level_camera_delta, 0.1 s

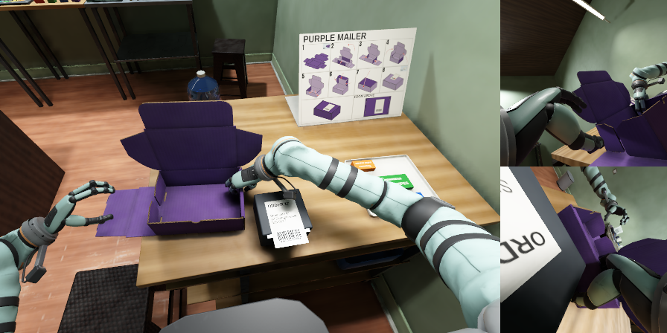R -18 542 345, -11 96 26, -98 -7 -17, 19, tips 13 22 105, 18 54 106, 3 53 105. L -317 466 255, 76 48 43, -19 80 -56, 56, tips 13 -5 104, 18 -73 105, 4 -74 105. Base. Head -10 46. Camera 1387, 1 78 62, 100 -2 0

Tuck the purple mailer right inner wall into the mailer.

R500500500500500500501t500501500i500501500m500502500 L500500500500500500501t500500500i500500500m500500500 B500500500
